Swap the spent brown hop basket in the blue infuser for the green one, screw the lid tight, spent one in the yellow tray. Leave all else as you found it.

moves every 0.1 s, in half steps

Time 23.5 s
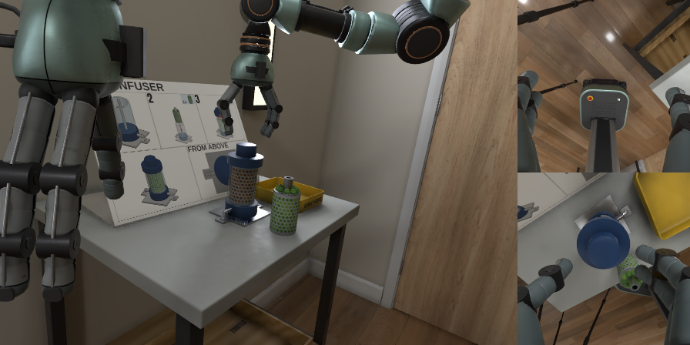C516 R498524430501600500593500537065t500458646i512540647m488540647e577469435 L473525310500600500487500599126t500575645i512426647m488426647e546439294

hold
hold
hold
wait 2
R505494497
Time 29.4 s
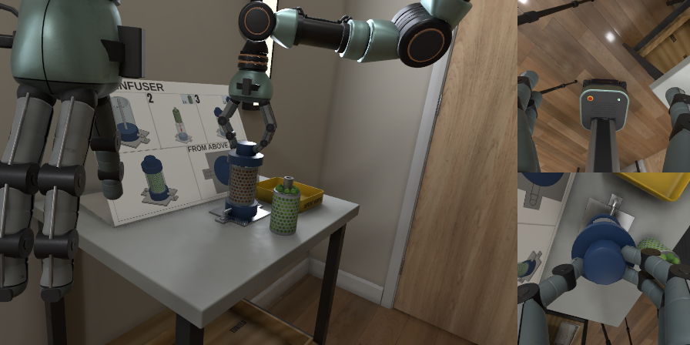C516 R497532430501600500598499482035t500473645i512525646m488525646e577471432 L473525310500600500487500599126t500575645i512426647m488426647e546439294

Rt500520493i500486496m500486496
Rt500518494i500487496m500488496
R504494499500498500500t500508498i500494499m500494499
R504494499500496500500t500499500i500501500m500501500
R504496499t500498500i500502500m500502500
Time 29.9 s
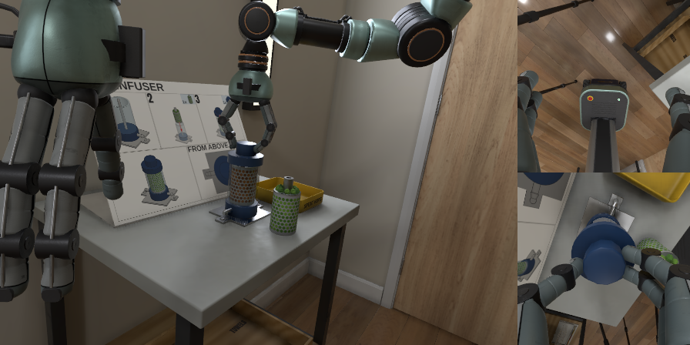C516 R497532430501600500599499483037t500472645i512526646m488525646e577471432 L473525310500600500487500599126t500575645i512426647m488426647e546439294

R504498499502504502500t500498500i500503500m500503500
R504498499502538500500t500497500i500504500m500504500
R504498499500582500500t500494500i500506500m500507500
R502498498500608500500t500494500
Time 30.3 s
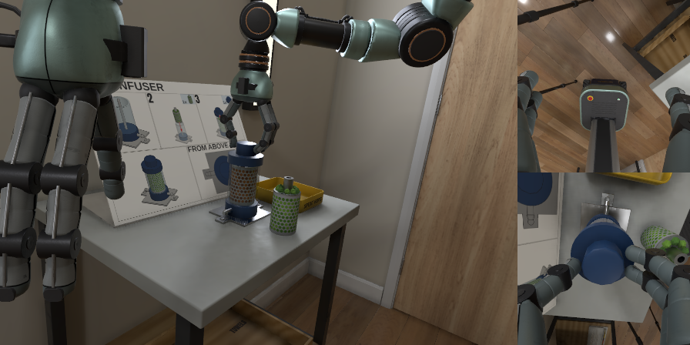C516 R498532430500600500586500448047t500467645i512531646m488531646e578471432 L473525310500600500487500599126t500575645i512426647m488426647e546439294

R502498498500618500500t500497500
R503498496500618500500i500502500
R502498498500620500500
R502498498500616500500
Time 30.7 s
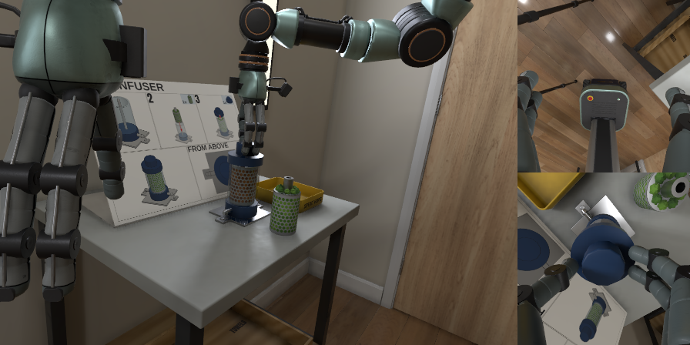C516 R498532430500600500518500402052t500465645i512533646m488534646e578471432 L473525310500600500487500599126t500575645i512426647m488426647e546439294

R502496498500618500500
R502496498500618500500
R502498498500620500500
R502498498500616500500
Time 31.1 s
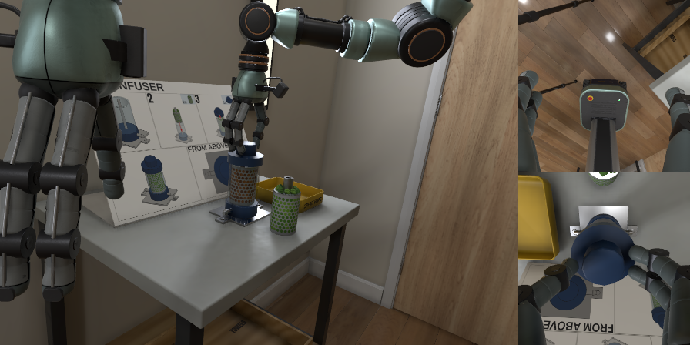C516 R498532430500600499446500416052t500465645i512534646m488534646e577471432 L473525310500600500487500599126t500575645i512426647m488426647e546439294

R502498498502618500500
R504496499502620500500
R502496498500620500500
R502496498500618500500
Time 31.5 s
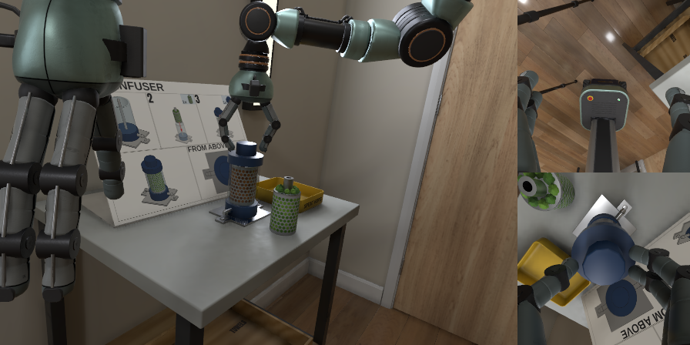C516 R498532430500600500401500484052t500465645i512534646m488534646e578471432 L473525310500600500487500599126t500575645i512426647m488426647e546439294

R502498498500618500500
R504498499500618502500
R504498499500616500500
R502496498500620500500
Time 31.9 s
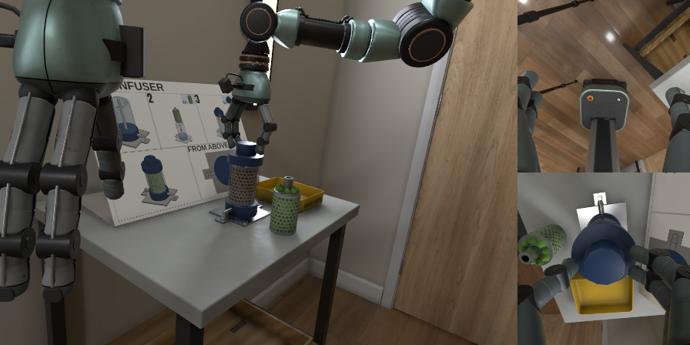C516 R498532430500600500430501571052t500465645i512534646m488534646e578471432 L473525310500600500487500599126t500575645i512426647m488426647e546439294

R500496498500618500500
R502496498502618500500
R502498498502618500500
R503498496500616500500
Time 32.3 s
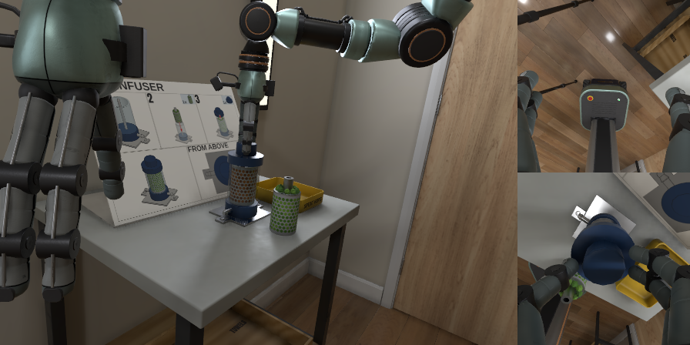C516 R498532430500600500508500600052t500465645i512534646m488534646e578471432 L473525310500600500487500599126t500575645i512426647m488426647e546439294

R502498498500620500500
R502496498500618500500
R504496499502618500500t500508500i500492500m500492500
R504498499502616500500t500512500i500488500m500488500
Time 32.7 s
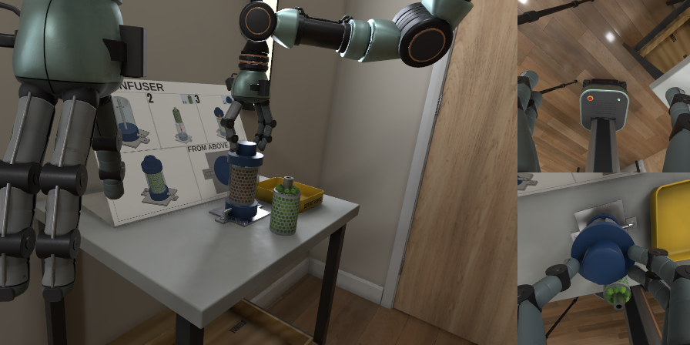C516 R498532430500600500580500560045t500468645i512530646m488531646e578471432 L473525310500600500487500599126t500575645i512426647m488426647e546439294

R502498498500600500500t500508500i500493500m500492500
R502498498500556500500t500506498i500497499m500496499
R502498500500520500500t500515495i500490497m500491497
Rt500525490i500482494m500483494
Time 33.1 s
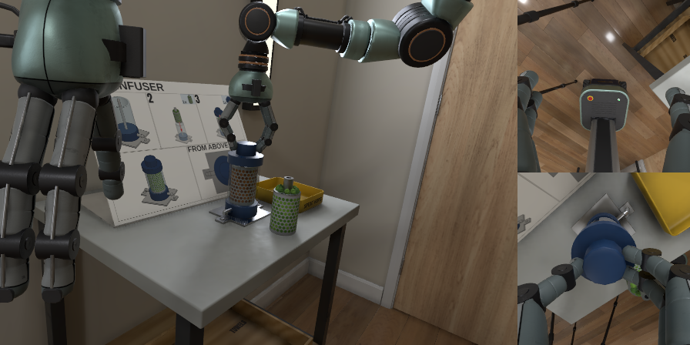C516 R498532430500600500596500529035t500473645i512526646m488525646e577471432 L473525310500600500487500599126t500575645i512426647m488426647e546439294

R504496501500476500500t500526490i500481494m500482494
R504496501500430500500t500527489i500478493m500480494
R504494501500394502500
R504494501500384502500
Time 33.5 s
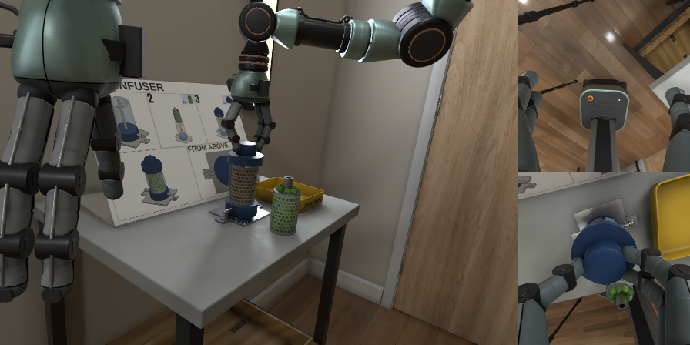C516 R498532430500600500569500573034t500473645i512525646m488524646e578471432 L473525310500600500487500599126t500575645i512426647m488426647e546439294

R502494500502382500500
R502494500502380500500
R502494500500380500500
R502494500500380502500
